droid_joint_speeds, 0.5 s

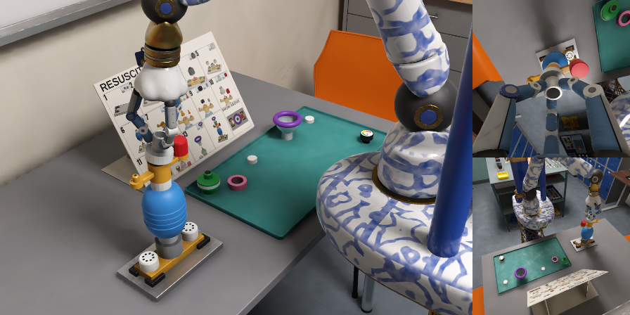R joints -27 19 19 96 -8 58 -171, 422 323 312, 11 9 -99, -77 -63 -15, 23, tips 0 -17 146, 19 11 147, -16 10 146. Torso joints 522. Base. Camera -248 896 833, 54 -64 -55, -78 -63 -3

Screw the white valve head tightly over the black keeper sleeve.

[0.01, 0.03, 0.00, 0.00, 0.00, -0.04, -0.01, 0.94, 0.002, -0.002, 0.002, -0.002, 0.002, 0.000, 0.000, 0.000, 0.000, 0.000, 0.000, 0.000, 0.000]
